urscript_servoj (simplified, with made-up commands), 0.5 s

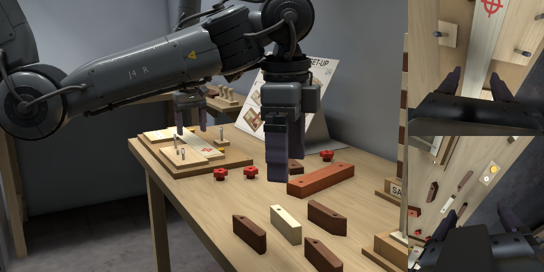R joints 12 -4 -27 97 6 -110 22, 451 -49 999, 0 0 -100, 0 -100 0, 94. L joints -10 94 -90 102 10 -8 -136, -10 563 864, 0 0 -100, -70 -72 0, 67. Torso joints 756. Base. Camera 610 -675 1222, -41 87 -27, 91 41 -6
right: servoj([0.2139, -0.0722, -0.4780, 1.6902, 0.1052, -1.9142, 0.3829])
right: rq_move(0)
left: servoj([-0.1676, 1.6359, -1.5752, 1.7853, 0.1738, -0.1463, -2.3683])
left: rq_move(72)
set_torso([0.756])
set_base([0.000, 0.000, 0.0000])

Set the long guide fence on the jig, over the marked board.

left: servoj([-0.0382, 1.7821, -1.3948, 2.0408, -0.1397, -0.2576, -1.8911])
